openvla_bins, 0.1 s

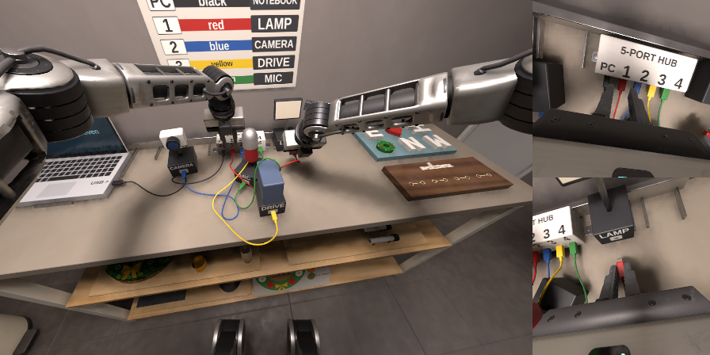R 94 -88 587, -9 16 98, 99 -11 11, 11. L -124 -125 604, -4 47 88, 99 -10 10, 26. Base. Head 0 46. Camera 422, 0 -70 -72

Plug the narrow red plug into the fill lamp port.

128 129 129 128 128 128 0 124 121 114 129 127 127 60 128 128 128 128 128
